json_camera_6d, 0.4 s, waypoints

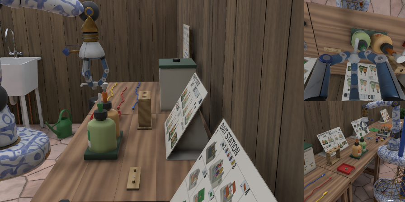R -215 -70 1201, 2 97 26, 39 -25 89, 24, tips 0 -20 145, 16 10 145, -18 10 146. Base. Camera 549, -2 -96 -26
{"arm": {"position": [-0.215, -0.070, 1.201], "rotation": [-0.920, -0.083, 0.382, 0.390, -0.248, 0.887], "gripper": 0.024, "thumb": [0.000, -0.020, 0.145], "index": [0.016, 0.010, 0.145], "middle": [-0.018, 0.010, 0.146]}, "base": [0.000, 0.000, 0.000]}

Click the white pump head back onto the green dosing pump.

{"arm": {"position": [-0.204, -0.069, 1.242], "rotation": [-0.921, -0.087, 0.380, 0.390, -0.252, 0.886], "gripper": 0.009, "thumb": [0.000, 0.004, 0.133], "index": [-0.012, -0.006, 0.125], "middle": [0.012, -0.008, 0.124]}, "base": [0.000, 0.000, 0.000]}
